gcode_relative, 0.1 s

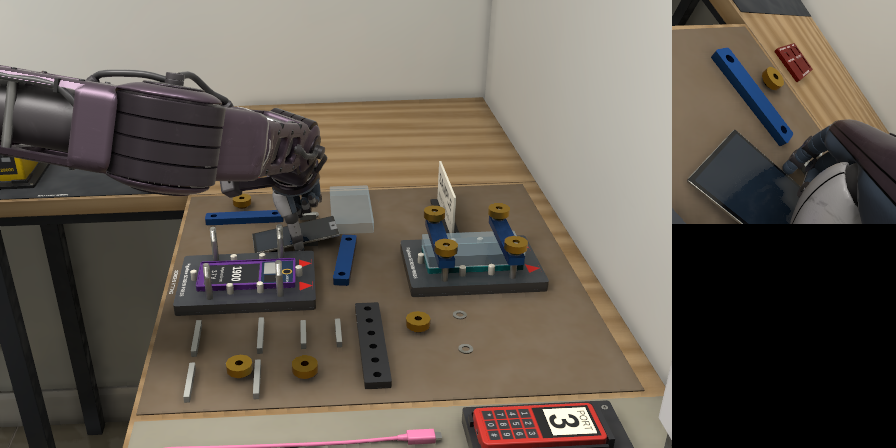R 526 -87 16, 14 -2 -99, 27 96 2, 40, tips 13 3 105, 12 75 105, 5 36 62, -8 34 54, -18 34 49. Base. Camera 190 -968 537, 36 80 -48, 91 -42 -2

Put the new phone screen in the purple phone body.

G91 G1 X0.8 Y0.2 Z-0.6 A0.0 B0.0 C0.0 S39.7
